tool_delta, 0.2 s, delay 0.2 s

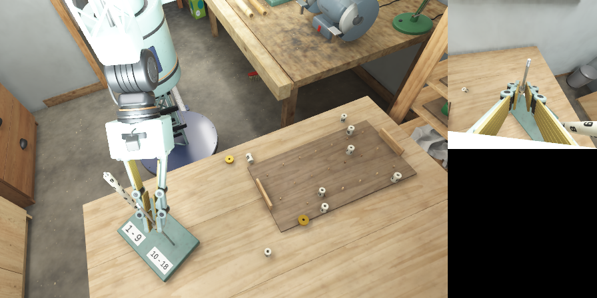R -235 605 238, -1 75 -66, -100 0 2, 16. Camera 805, -10 81 58, 99 12 0

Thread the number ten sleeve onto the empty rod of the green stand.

R455500551501501500484
